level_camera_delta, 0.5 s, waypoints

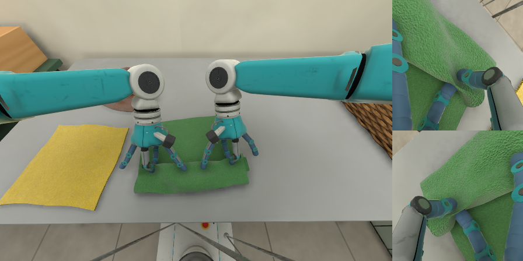R 93 358 159, 13 83 -54, -22 56 80, 2, tips 0 -10 122, 76 0 122, 0 5 119, -76 0 121. L -115 358 136, -2 83 -56, -4 -56 -83, 4, tips 0 8 121, 83 0 119, 0 -10 120, -81 0 120. Base. Head 0 54. Camera 395, 0 81 58, 100 0 0

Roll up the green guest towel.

R499489505523500514524t500492502i518500489m500513505r482500488 L500491506525500491524t500513502i512500491m500489504r486500489 B500500500
